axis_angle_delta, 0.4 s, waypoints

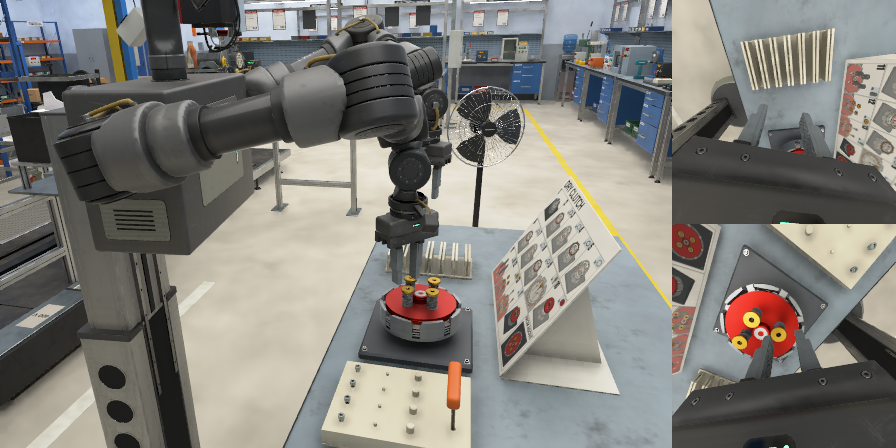R 486 -33 155, 0 0 -100, -77 -64 0, 31. L 520 278 222, 0 0 -100, 90 -43 0, 46. Base. Camera 493 -869 575, -15 92 -36, 99 15 -2

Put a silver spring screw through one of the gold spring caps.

right position: -4.5 -8.3 -2.5; rotation: 0.00 0.01 1.00 45.4; gripper: 2.2
left position: -0.1 0.0 0.0
base: 0.0 0.0 0.0
